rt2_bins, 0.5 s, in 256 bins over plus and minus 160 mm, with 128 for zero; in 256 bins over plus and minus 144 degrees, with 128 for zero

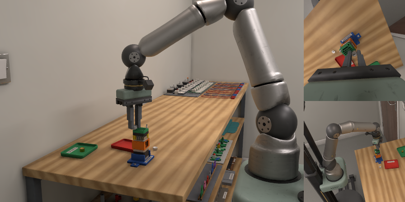R 474 70 129, 0 0 -100, 51 86 0, 16. Camera 59 998 414, 35 -92 -20, -93 -36 0

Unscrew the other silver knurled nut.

0 128 128 128 128 128 171 189
